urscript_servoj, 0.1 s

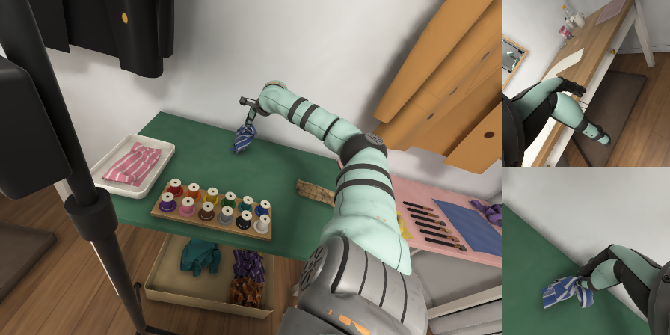R joints 20 96 -4 77 83 -65 79, 550 -674 140, 19 2 -98, 56 -82 9, 0, tips 12 30 105, 18 40 105, 5 40 105. L joints 90 63 -55 95 88 -97 90, 666 220 168, 0 0 -100, -99 -16 0, 81, tips 13 10 103, 18 -89 104, 3 -89 105. Torso joints 111. Base. Head -55 30. Camera 213 -76 497, 31 -71 -63, -78 -57 26
servoj([0.3545, 1.6769, -0.0667, 1.3372, 1.4512, -1.1321, 1.3710]) # right
rq_move(255) # right
set_thumb([0.012, 0.030, 0.105]) # right
set_index([0.018, 0.040, 0.105]) # right
set_middle([0.005, 0.040, 0.105]) # right
servoj([1.5761, 1.1037, -0.9657, 1.6562, 1.5302, -1.7000, 1.5740]) # left
rq_move(0) # left
set_thumb([0.013, 0.010, 0.103]) # left
set_index([0.018, -0.089, 0.104]) # left
set_middle([0.003, -0.089, 0.105]) # left
set_torso([0.111])
set_base([0.000, 0.000, 0.0000])
set_head([-0.9609, 0.5225])

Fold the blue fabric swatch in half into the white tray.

servoj([0.1801, 1.7513, -0.0229, 1.4411, 1.4596, -1.0587, 1.4754]) # right
set_thumb([0.016, 0.060, 0.091]) # right
set_index([0.016, 0.023, 0.095]) # right
set_middle([0.004, 0.032, 0.100]) # right
set_base([0.000, 0.000, 0.0001])
